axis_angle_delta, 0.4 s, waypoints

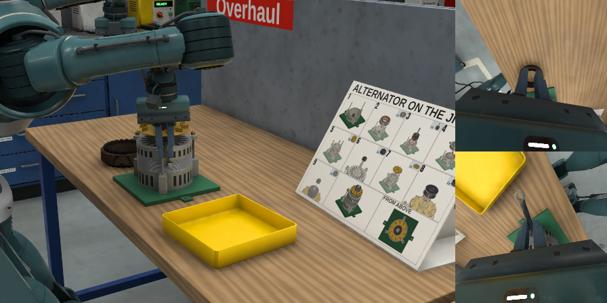R 341 -115 136, 3 -1 -100, -94 34 -3, 10. L 391 386 256, -1 0 -100, 90 -43 -1, 14. Base. Camera -105 -1289 547, 43 85 -31, 89 -45 1

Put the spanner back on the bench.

right position: -1.1 0.5 0.0; rotation: 0.16 0.34 -0.93 4.4; gripper: 0.0
left position: -0.2 0.1 0.0; rotation: -0.50 -0.87 -0.02 0.1
base: 0.0 0.0 0.0
